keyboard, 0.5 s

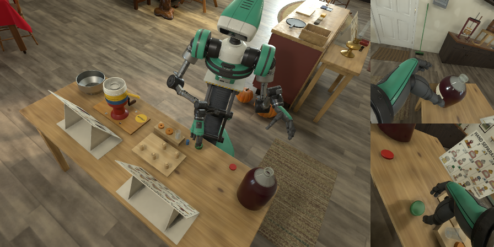R 181 1101 857, 0 100 -1, -7 -1 -100, 66, tips 15 6 125, 23 87 125, 6 87 126, -10 40 66, -22 39 59. L 554 842 732, -38 59 -71, -88 0 47, 96, tips 15 12 123, 21 -106 124, 4 -106 125, -13 -107 122, -28 -104 102. Base. Camera 1182, 7 74 67, 100 -9 0

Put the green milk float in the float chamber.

R> d12 f49 w5 x1
